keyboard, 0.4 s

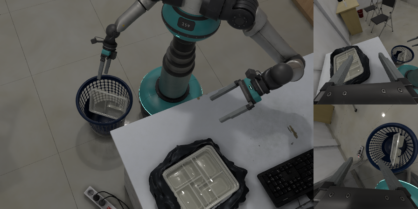R -153 1427 870, -22 80 -56, 29 61 74, 80. L 290 977 481, -76 58 -28, -24 14 96, 80. Camera 1985, 7 89 44, 100 -8 0

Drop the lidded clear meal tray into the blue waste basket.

R> a1 r13 s2 k2 j1
